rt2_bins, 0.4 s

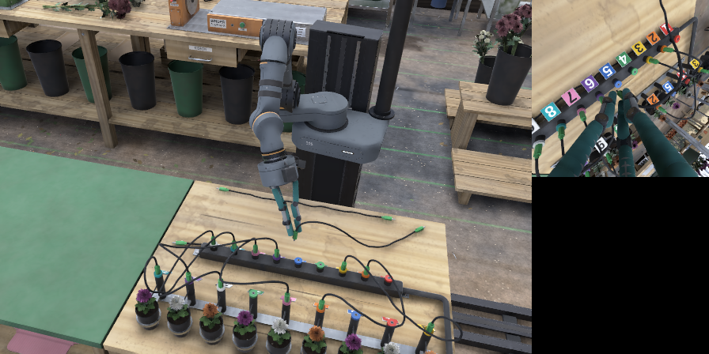R 533 45 937, 32 41 -86, -41 87 26, 15. Base. Camera 1415 286 1861, -73 -27 -63, -36 93 2

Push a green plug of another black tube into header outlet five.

0 144 142 107 137 125 102 255 128 128 128
